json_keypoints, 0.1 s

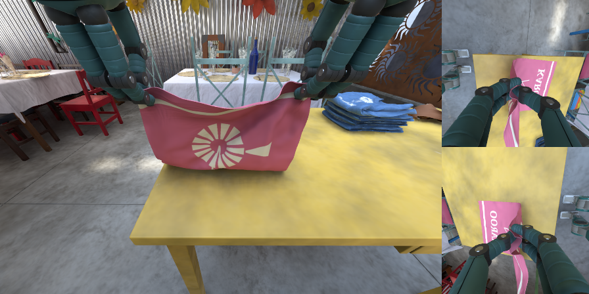R 406 -122 1010, 31 2 -95, -95 0 -31, 0, tips 0 -5 145, 12 2 147, -12 1 147. L 405 112 1004, 30 1 -95, 95 -1 30, 0, tips 0 2 144, 12 2 145, -12 -4 147. Base. Head 0 35. Camera 196 0 1059, 82 0 -57, 0 -100 0
{"right": {"points": [368.9, -124.6, 1123.6, 415.8, -122.1, 1012.7, 396.8, -122.2, 1006.5], "thumb": [0.0, -5.0, 145.1], "index": [11.5, 1.5, 146.7], "middle": [-11.5, 0.6, 146.6]}, "left": {"points": [368.3, 111.1, 1118.4, 414.2, 111.8, 1007.0, 395.1, 111.9, 1001.0], "thumb": [0.0, 1.9, 144.1], "index": [11.5, 1.9, 144.7], "middle": [-11.5, -4.3, 147.4]}, "base": [0.0, 0.0, 0.000], "head": [0.000, 0.611]}

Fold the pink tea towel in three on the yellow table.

{"right": {"points": [354.7, -124.6, 1106.5, 398.7, -122.1, 994.4, 379.5, -122.2, 988.7], "thumb": [0.0, 18.9, 130.2], "index": [11.5, -18.9, 135.2], "middle": [-11.5, -19.3, 134.9]}, "left": {"points": [354.0, 111.1, 1102.5, 396.0, 111.8, 989.6, 376.7, 111.9, 984.2], "thumb": [0.0, -20.3, 130.2], "index": [11.5, 17.4, 135.6], "middle": [-11.5, 17.4, 135.7]}, "base": [-0.1, 0.0, 0.000]}
